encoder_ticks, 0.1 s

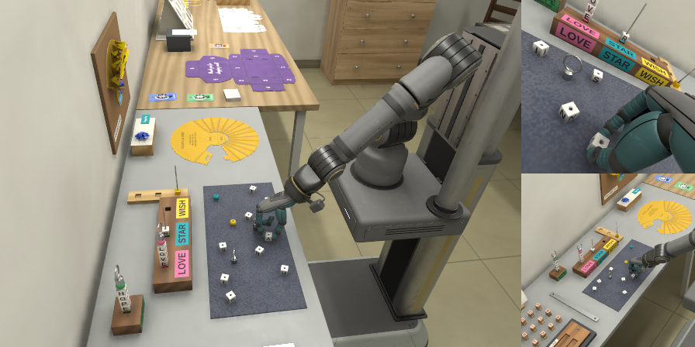R joints -105 29 -71 133 10 6 57, 407 204 17, 7 23 -97, 95 -30 0, 4, tips 13 26 104, 14 48 105, 5 37 60. Torso joints 459. Camera 546 812 665, -15 -78 -60, -99 15 5
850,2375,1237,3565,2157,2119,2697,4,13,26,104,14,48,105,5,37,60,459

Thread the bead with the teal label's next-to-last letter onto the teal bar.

886,2312,1213,3505,2116,2180,2637,0,14,37,101,15,38,101,5,37,57,459
